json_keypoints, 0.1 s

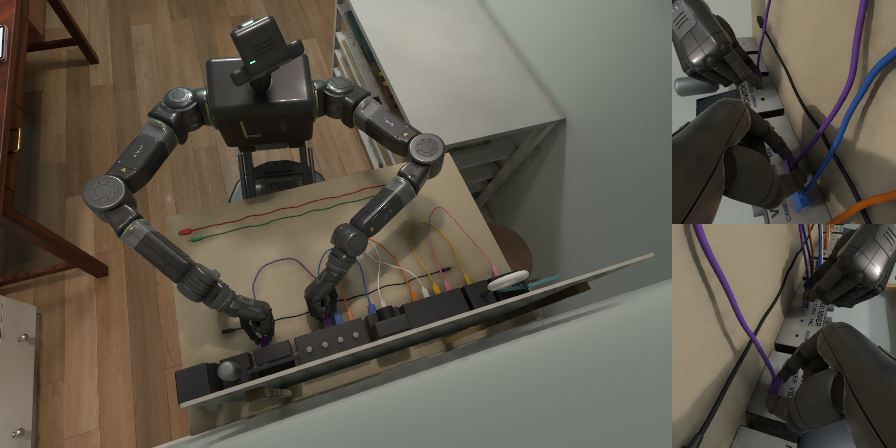R 717 -65 37, 77 11 -63, -14 99 1, 5, tips 18 33 124, 15 62 125, 6 45 63, -10 43 56, -22 42 50. L 685 100 36, 75 13 -65, -16 99 1, 5, tips 21 -32 124, 16 -60 125, 6 -44 70, -10 -40 62, -22 -39 56. Base. Camera 863 45 997, -42 12 -90, 15 99 6
{"right": {"points": [624.1, -78.9, 112.0, 718.4, -77.7, 36.7, 715.0, -52.9, 37.0], "thumb": [17.6, 33.3, 124.1], "index": [15.4, 61.6, 125.1], "middle": [6.5, 45.0, 62.6], "ring": [-10.4, 43.5, 55.6], "little": [-22.4, 41.9, 50.5]}, "left": {"points": [595.1, 84.4, 114.4, 682.6, 112.2, 36.2, 686.6, 87.5, 35.9], "thumb": [21.4, -31.5, 124.1], "index": [15.6, -59.7, 125.4], "middle": [6.2, -43.5, 70.3], "ring": [-10.0, -40.3, 62.0], "little": [-21.7, -39.4, 56.1]}, "base": [0.0, 0.0, 0.000]}

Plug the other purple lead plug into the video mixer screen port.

{"right": {"points": [630.4, -79.2, 111.0, 725.0, -76.1, 36.4, 722.4, -56.2, 36.7], "thumb": [17.7, 61.9, 112.1], "index": [20.5, 34.1, 113.0], "middle": [6.3, 45.1, 63.6], "ring": [-10.5, 43.7, 55.3], "little": [-22.0, 41.9, 50.5]}, "left": {"points": [599.6, 83.0, 109.3, 690.3, 111.0, 35.2, 694.0, 91.4, 35.0], "thumb": [16.5, -40.5, 122.1], "index": [16.6, -52.7, 123.4], "middle": [6.1, -43.5, 70.4], "ring": [-10.0, -40.4, 62.7], "little": [-21.4, -39.5, 55.9]}, "base": [0.0, 0.2, 0.000]}
